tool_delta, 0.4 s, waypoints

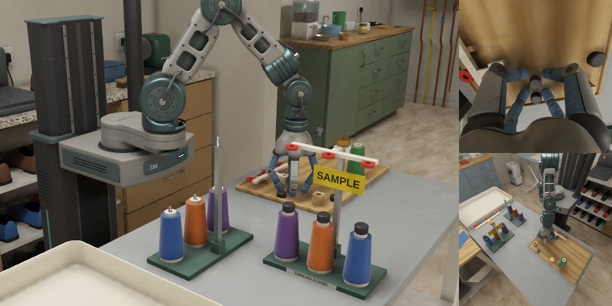R 176 562 1356, 0 100 0, -7 0 -100, 43, tips 0 -31 157, 31 0 158, 0 31 157, -31 0 157. Base. Camera 1398, 0 33 94, 100 -1 0

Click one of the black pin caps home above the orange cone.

R500500500500500500490t500505500i495500500m500495500r505500500 B500500500
